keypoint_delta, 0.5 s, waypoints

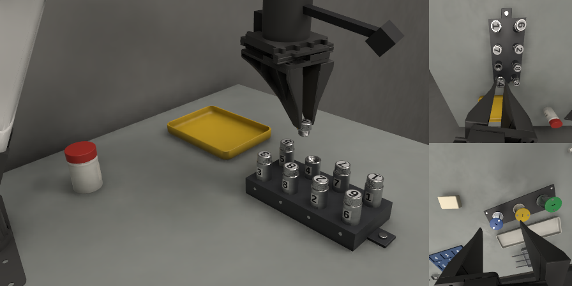R 312 201 54, -3 100 -6, -53 4 85, 75. L 100 223 479, -1 100 2, -87 0 -48, 17. Camera 328, -2 47 88, 100 4 0

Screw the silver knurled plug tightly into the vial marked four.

R500500500 L507510494506501502497500499
